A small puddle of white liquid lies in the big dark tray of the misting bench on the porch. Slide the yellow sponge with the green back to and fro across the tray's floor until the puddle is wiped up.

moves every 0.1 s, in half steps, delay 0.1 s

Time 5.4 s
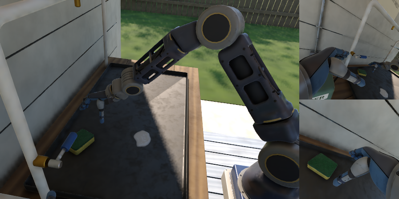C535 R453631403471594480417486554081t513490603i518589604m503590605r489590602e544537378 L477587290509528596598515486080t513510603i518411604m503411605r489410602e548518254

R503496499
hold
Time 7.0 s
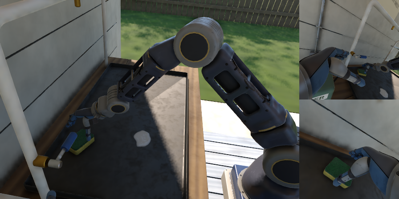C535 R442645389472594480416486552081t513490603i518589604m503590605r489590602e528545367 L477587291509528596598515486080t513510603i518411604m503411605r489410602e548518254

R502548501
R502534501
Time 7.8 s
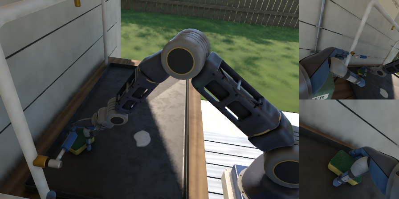C535 R442653389472594480416486552081t513492604i518585605m503586605r490587602e524550366 L477587290509528596598515486080t513510603i518411604m503411605r489410602e548518254

Rt500513500i500488500m500488500r500489500
Rt500511500i500489500m500488500r500489500
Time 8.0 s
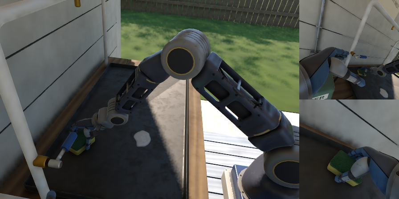C535 R442653389472594480416486552063t513501604i518576605m503578605r490578602e524550366 L477587291509528596598515486080t513510603i518411604m503411605r489410602e548518254

Ri500496500m500497500r500493500
Rt501527497i500486499m500492499r500493500
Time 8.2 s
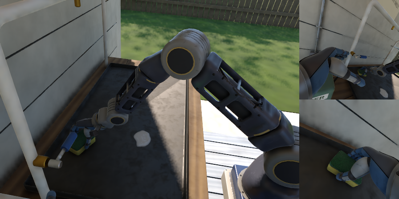C535 R442653389472594480416486552056t513504604i518572606m503573605r489572602e524550366 L477587291509528596598515486080t513510603i518411604m503411605r489410602e548518254

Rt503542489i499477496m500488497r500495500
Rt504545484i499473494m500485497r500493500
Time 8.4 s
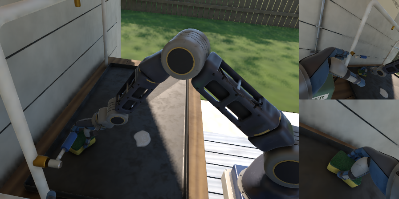C535 R442653389472594480416486552035t514519604i517565605m503569605r489571602e524550366 L477587291509528596598515486080t513510603i518411604m503411605r489410602e548518254

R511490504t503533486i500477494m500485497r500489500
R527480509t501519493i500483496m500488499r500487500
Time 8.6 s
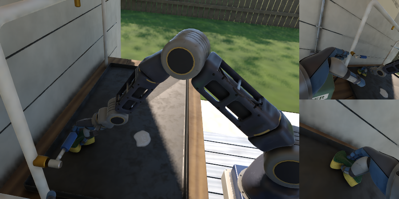C535 R443653390472594480416486552018t515531601i517560604m503563604r489567603e524549366 L477587291509528596598515486080t513510603i518411604m503411605r489410602e548518254

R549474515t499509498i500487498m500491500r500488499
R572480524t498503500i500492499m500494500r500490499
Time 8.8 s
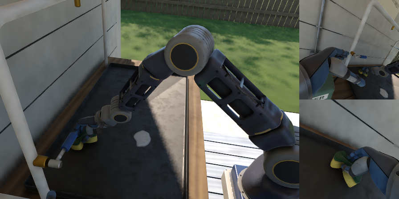C535 R448650391472594480416486552019t516528603i517559605m503560605r489561603e528546367 L477587291509528596598515486080t513510603i518411604m503411605r489410602e548518254

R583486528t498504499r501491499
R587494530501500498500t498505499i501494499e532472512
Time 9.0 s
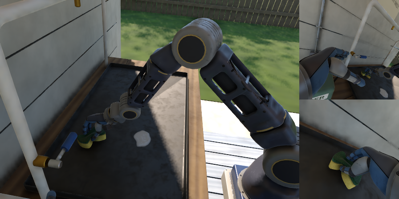C535 R457649394472594480416486552025t515521604i517558605m503559605r489558603e532542369 L477587290509528596598515486080t513510603i518411604m503411605r489410602e548518254

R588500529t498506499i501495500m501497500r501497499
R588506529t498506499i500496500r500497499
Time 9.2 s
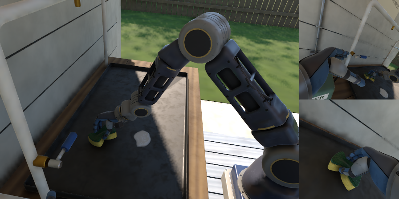C535 R466649397472594480416486552028t515518605i518558606m503558605r489557603e535540370 L477587290509528596598515486080t513510603i518411604m503411605r489410602e548518254

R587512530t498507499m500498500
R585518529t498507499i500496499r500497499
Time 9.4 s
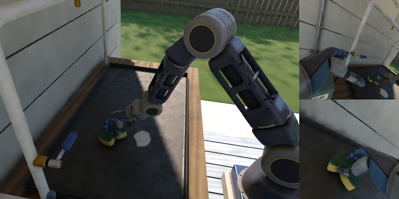C535 R473650400472594480416486552030t515516605i517559606m504559606r489558603e537539372 L477587291509528596598515486080t513510603i518411604m503411605r489410602e548518254

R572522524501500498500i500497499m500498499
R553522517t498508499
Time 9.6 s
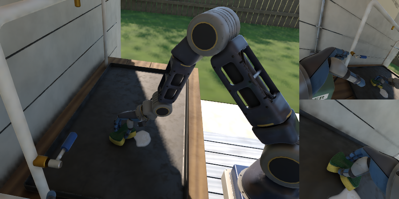C535 R482652403472594480416486552031t514515605i517559606m503559606r489558603e540538375 L477587291509528596598515486080t513510603i518411604m503411605r489410602e548518254

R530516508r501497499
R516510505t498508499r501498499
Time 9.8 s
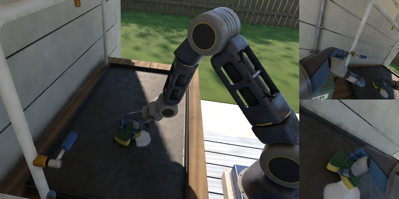C535 R487654404472594481416486552033t515515605i518560606m503560606r489559603e541539378 L477587290509528596598515486080t513510603i518411604m503411605r489410602e548518254

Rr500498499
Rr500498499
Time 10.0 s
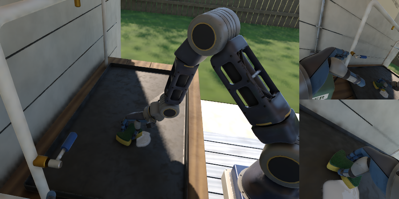C535 R487654404472594481416486552033t515514605i518561606m503560606r490560603e541540378 L477587291509528596598515486080t513510603i518411604m503411605r489410602e548518254

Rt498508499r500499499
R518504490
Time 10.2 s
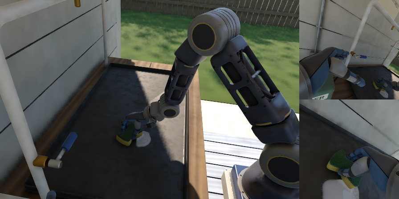C535 R487654404473594481416486552034t515514605i518561606m503560606r490560602e541540378 L477587291509528596598515486080t513510603i518411604m503411605r489410602e548518254

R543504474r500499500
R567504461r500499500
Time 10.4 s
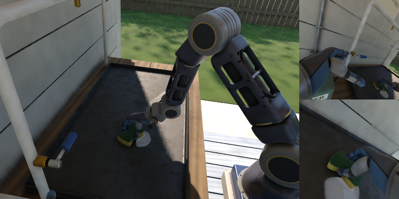C535 R491655402473594481416486552034t515514605i517561606m503560606r490561602e541539378 L477587291509528596598515486080t513510603i518411604m503411605r489410602e548518254

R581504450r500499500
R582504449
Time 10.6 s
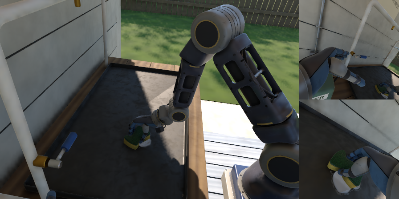C535 R499655397472594481416486552034t515515605i517561606m503561606r489562603e543537377 L477587291509528596598515486080t513510603i518411604m503411605r489410602e548518254

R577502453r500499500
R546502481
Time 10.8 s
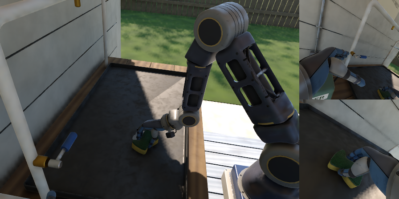C535 R507655392472594481416486552034t515515605i517561606m503561606r489563603e544535377 L477587291509528596598515486080t513510603i518411604m503411605r489410602e548518254

R496504523e496508507
R457504556
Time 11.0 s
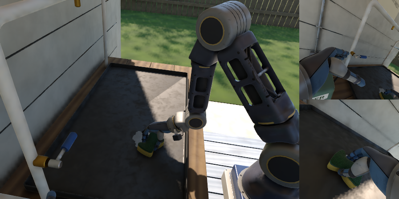C535 R509655392472594481416486552034t515514605i517561606m503561606r489563603e545535377 L477587290509528596598515486080t513510603i518411604m503411605r489410602e548518254

R438502573m500497500
R436502576t498509499
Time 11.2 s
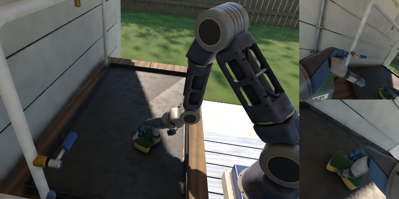C535 R501655401473594481416486552035t515513605i517560606m503560606r489562603e544537379 L477587290509528596598515486080t513510603i518411604m503411605r489410602e548518254

R441502572
R472500544
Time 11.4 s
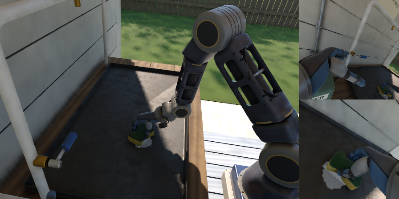C535 R495655409473594481416487552036t515512605i517560606m503560606r490562603e544539382 L477587290509528596598515486080t513510603i518411604m503411605r489410602e548518254

R521500501
R559502467
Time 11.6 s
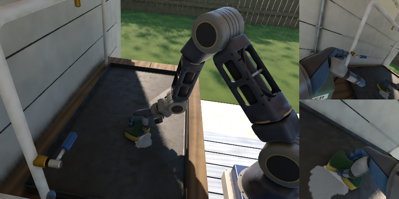C535 R495655411473594481416487552036t515512605i517560606m503560606r489562603e544540383 L477587291509528596598515486080t513510603i518411604m503411605r489410602e548518254

R579504454
R582502451
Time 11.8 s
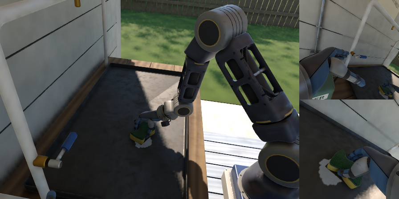C535 R504655405473594481416486552035t514513605i517561606m503561606r489563603e547537382 L477587291509528596598515486080t513510603i518411604m503411605r489410602e548518254

R576502454500500500500
R537502469
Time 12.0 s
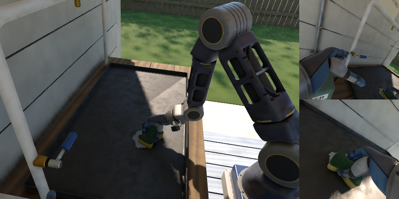C535 R512655400472594481416486552035t514513605i517561606m503561606r489563603e548536382 L477587291509528596598515486080t513510603i518411604m503411605r489410602e548518254

R477504491
R429504509e469510482
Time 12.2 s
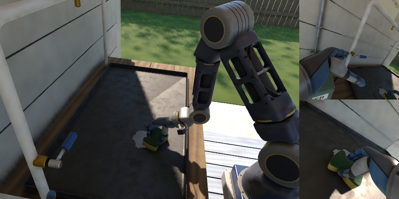C535 R511655399472594481416486552035t514513605i517560606m503560606r489563603e548536381 L477587290509528596598515486080t513510603i518411604m503411605r489410602e548518254

R407502519
R402502521
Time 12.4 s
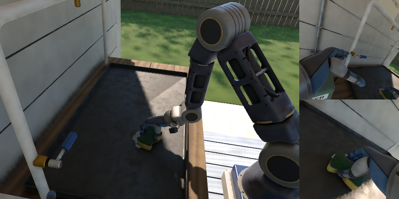C535 R504655401473594481416486552035t514512605i517560606m503560606r489563603e546537380 L477587290509528596598515486080t513510603i518411604m503411605r489410602e548518254

R408502518
R431500510
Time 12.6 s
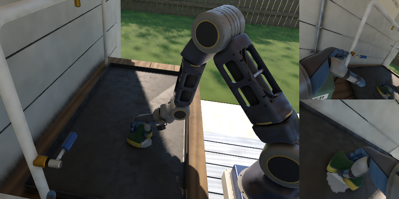C535 R494655403473594481416486552036t514512605i517560606m503560606r489563603e543538379 L477587291509528596598515486080t513510603i518411604m503411605r489410602e548518254

R466500503
hold
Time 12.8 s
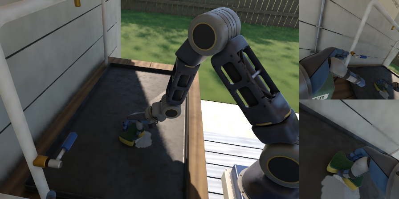C535 R488655404473594481416486552036t514512605i517560606m503560606r489563603e541540378 L477587291509528596598515486080t513510603i518411604m503411605r489410602e548518254

R498502499
hold
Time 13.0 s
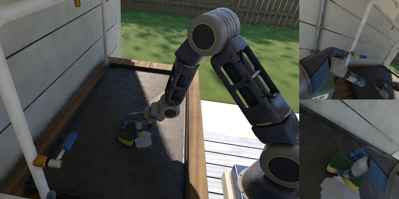C535 R488655404473594481416486552036t514512605i517560606m503560606r489563603e541540378 L477587290509528596598515486080t513510603i518411604m503411605r489410602e548518254

R489496496
R473482491
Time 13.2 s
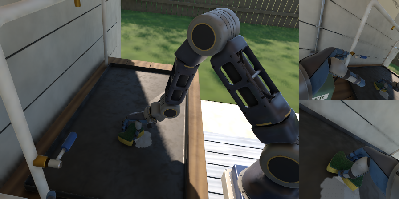C535 R487654404473594481416486552036t513512605i517560606m503560606r489563603e540539378 L477587290509528596598515486080t513510603i518411604m503411605r489410602e548518254

R452474483
R431472475
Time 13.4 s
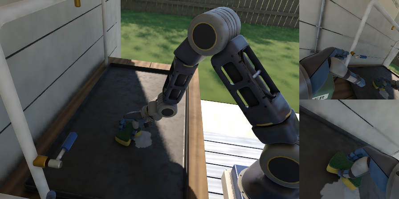C535 R482652403473594481416486552036t513512605i517560606m503560606r489563603e540538376 L477587291509528596598515486080t513510603i518411604m503411605r489410602e548518254

R420478471499500502500
R415486471
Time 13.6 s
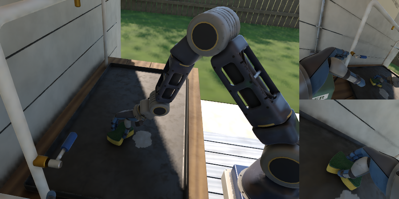C535 R473650400472594481416486552036t513512605i517560606m503560606r489563603e538538373 L477587291509528596598515486080t513510603i518411604m503411605r489410602e548518254

R415492471
R414496468
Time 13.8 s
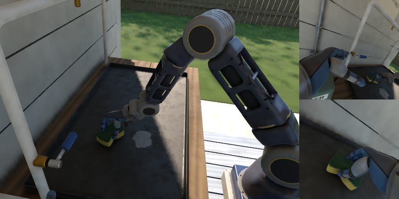C535 R466649398472594480416486552036t514512605i517560606m503560606r489563603e536539372 L477587291509528596598515486080t513510603i518411604m503411605r489410602e548518254

R416504469
R417512472499500502500e457538479
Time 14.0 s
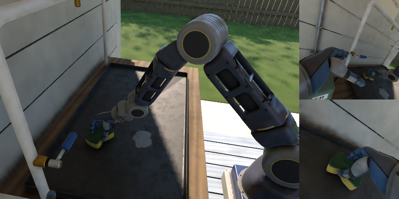C535 R454649393472594480416486552036t514512605i517560606m503560606r489563603e531543369 L477587291509528596598515486080t513510603i518411604m503411605r489410602e548518254

R430516477e459540483
R450518482
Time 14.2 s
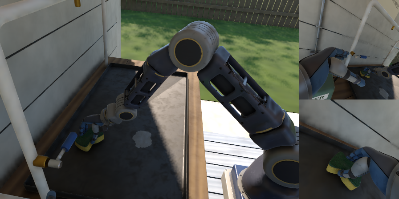C535 R446651391472594480416486552036t514512605i517560606m503560606r489563603e526548367 L477587291509528596598515486080t513510603i518411604m503411605r489410602e548518254

R474514489
R491508495
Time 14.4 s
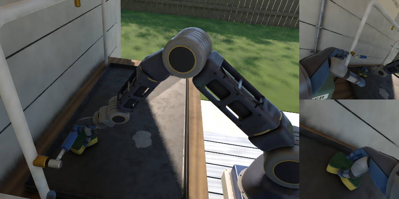C535 R442653390472594480416486552036t513512605i517560606m503560606r489563603e524550366 L477587291509528596598515486080t513510603i518411604m503411605r489410602e548518254

hold
hold
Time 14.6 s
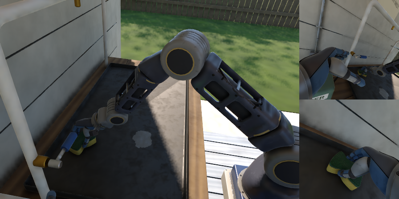C535 R442653390472594480416486552036t513512605i517560606m503560606r489563603e523550366 L477587290509528596598515486080t513510603i518411604m503411605r489410602e548518254

hold
Rt499507500i500499501m500500499r500501500
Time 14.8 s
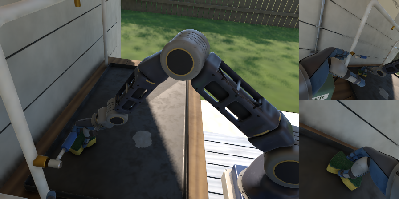C535 R442653389472594480416486552036t513512605i517560606m503560606r489563603e523551366 L477587290509528596598515486080t513510603i518411604m503411605r489410602e548518254

Rt499495501i500511502m500512501r500511501
Rt499483499i500522500m500523500r500519500
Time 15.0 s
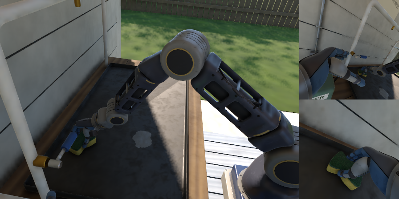C535 R442653389472594480416486552039t513510606i517562607m503562606r489565603e523551366 L477587290509528596598515486080t513510603i518411604m503411605r489410602e548518254

Rt500481497i500524497m500523499r500520499
Rt500483497i500519496m500518498r500514498
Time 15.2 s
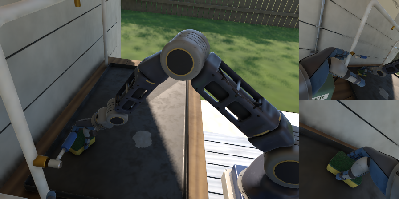C535 R442654389472594480416486552072t513497605i517581606m503582607r489581603e523551366 L477587290509528596598515486080t513510603i518411604m503411605r489410602e548518254

Rt500492498i500509498m500509499r500509499
Ri500502499m500503499
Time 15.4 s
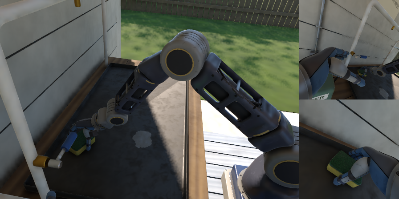C535 R442654389472594480416486552081t513489603i518590604m503590606r489588602e523551366 L477587290509528596598515486080t513510603i518411604m503411605r489410602e548518254

hold
hold
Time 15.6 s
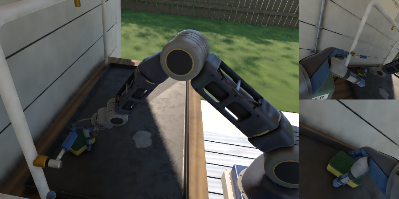C535 R442654389472594480416486552081t513489603i517587605m503590605r489590602e523551366 L477587290509528596598515486080t513510603i518411604m503411605r489410602e548518254

hold
Rt500501500
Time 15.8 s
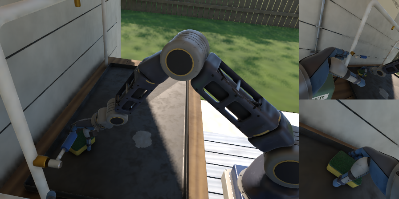C535 R442654389472594480416486552081t513489603i517586605m503590605r489590602e523551366 L477587290509528596598515486080t513510603i518411604m503411605r489410602e548518254

hold
hold
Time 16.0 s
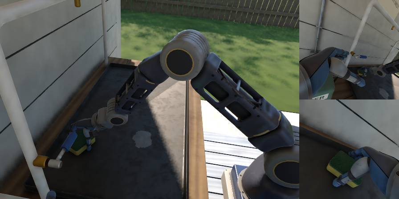C535 R442654389472594480416486552081t513490603i517586605m503590605r489590602e523551366 L477587290509528596598515486080t513510603i518411604m503411605r489410602e548518254

hold
hold
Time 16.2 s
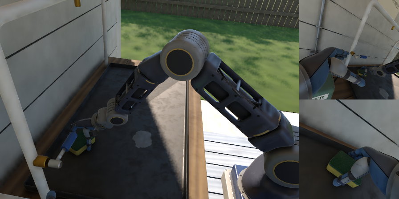C535 R442654389472594480416486552081t513490603i517586605m503590605r489590602e523551366 L477587290509528596598515486080t513510603i518411604m503411605r489410602e548518254

hold
R502482501
